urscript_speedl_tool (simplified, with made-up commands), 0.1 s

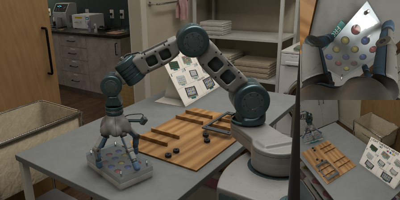R -139 578 1122, 0 100 0, -79 0 -61, 125, tips 0 -71 157, 113 0 148, 0 73 158, -112 0 148. Base. Camera 634, -2 32 95, 100 5 0

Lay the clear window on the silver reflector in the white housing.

speedl(in_tool([-0.001, 0.001, 0.019, 0.00, 0.00, 0.00]), a=5)
rq_move(80)
set_thumb([0.000, 0.000, 0.000])
set_index([0.000, 0.000, 0.000])
set_middle([0.000, 0.000, 0.000])
set_ring([0.000, 0.000, 0.000])
set_base([0.000, 0.000, 0.00])
